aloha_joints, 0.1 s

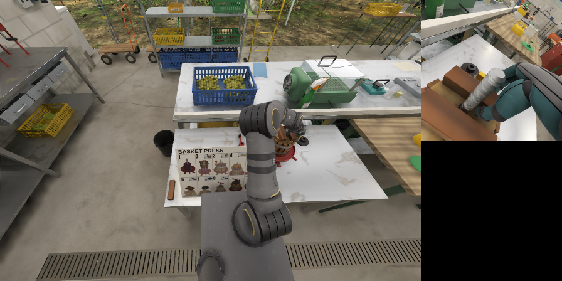R joints -13 46 -54 103 19 19 57, 470 -312 196, 23 0 -97, -1 -100 0, 35, tips 13 15 105, 18 63 105, 3 63 106. Torso joints 585. Base. Camera 12 156 807, 58 -2 -82, -4 -100 0
[-0.219, 0.803, -0.938, 1.798, 0.325, 0.324, 0.986, 0.43, 0.013, 0.015, 0.105, 0.018, 0.063, 0.105, 0.003, 0.063, 0.106, 0.585, 0.000, 0.000, 0.000]

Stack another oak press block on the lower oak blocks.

[-0.212, 0.797, -0.927, 1.798, 0.297, 0.322, 1.008, 0.44, 0.013, 0.015, 0.105, 0.018, 0.063, 0.105, 0.003, 0.064, 0.106, 0.586, 0.000, 0.000, 0.000]
